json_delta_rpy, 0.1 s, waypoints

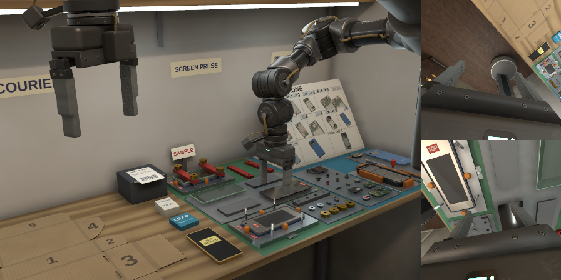R 470 -256 922, 0 0 -100, 87 -50 0, 84. L 517 365 1258, 0 0 -100, 0 -100 0, 110. Base. Camera 133 802 1391, 43 -85 -29, -90 -44 -3

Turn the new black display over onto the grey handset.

{"right": {"position": {"x": 9.4, "y": -65.9, "z": -0.5}, "rotation": {"roll": -0.1, "pitch": -0.1, "yaw": -0.4}}, "left": {"position": {"x": -0.3, "y": 1.2, "z": -0.1}}, "base": {"forward": 0.0, "left": 0.0, "turn_left": 0.1}}
